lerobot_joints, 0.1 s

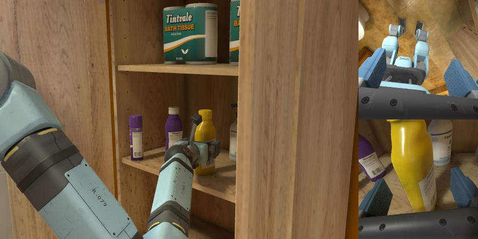R joints -18 36 27 114 -2 -27 -138, 506 -663 98, 91 -41 -5, -41 -91 0, 94. L joints 102 11 -80 106 -75 98 -83, 430 -47 310, 0 0 -100, 0 -100 0, 94. Torso joints 532. Camera -511 -592 378, 98 0 -19, -1 -100 -1
{"right_j1.pos": -18.0, "right_j2.pos": 36.4, "right_j3.pos": 26.6, "right_j4.pos": 113.6, "right_j5.pos": -2.3, "right_j6.pos": -26.7, "right_j7.pos": -137.6, "right_grip.pos": 100, "left_j1.pos": 102.2, "left_j2.pos": 11.3, "left_j3.pos": -80.0, "left_j4.pos": 105.6, "left_j5.pos": -75.0, "left_j6.pos": 98.4, "left_j7.pos": -83.5, "left_grip.pos": 100, "t1.pos": 531.7}

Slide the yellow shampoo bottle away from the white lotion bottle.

{"right_j1.pos": -14.6, "right_j2.pos": 30.4, "right_j3.pos": 25.7, "right_j4.pos": 116.8, "right_j5.pos": -9.2, "right_j6.pos": -33.2, "right_j7.pos": -138.2, "right_grip.pos": 100, "left_j1.pos": 102.1, "left_j2.pos": 11.3, "left_j3.pos": -80.0, "left_j4.pos": 105.5, "left_j5.pos": -75.0, "left_j6.pos": 98.5, "left_j7.pos": -83.7, "left_grip.pos": 100, "t1.pos": 531.3}
